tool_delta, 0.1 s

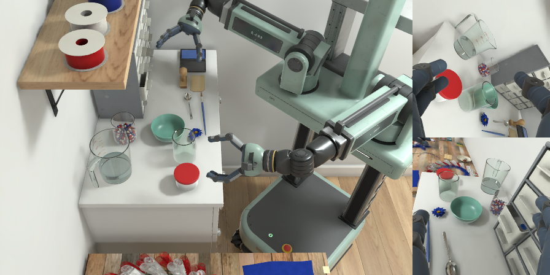R -81 858 1184, -32 34 -89, -93 -29 22, 126, tips 0 -75 146, 12 74 147, -12 74 147. L 32 894 738, -93 24 27, -1 -77 64, 83, tips 0 50 146, 12 -50 147, -12 -50 147. Camera 1083, 1 74 67, 100 -1 0

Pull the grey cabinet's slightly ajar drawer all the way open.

R493513451488497496500 L473543549496501488489t500493500i500505500m500505500
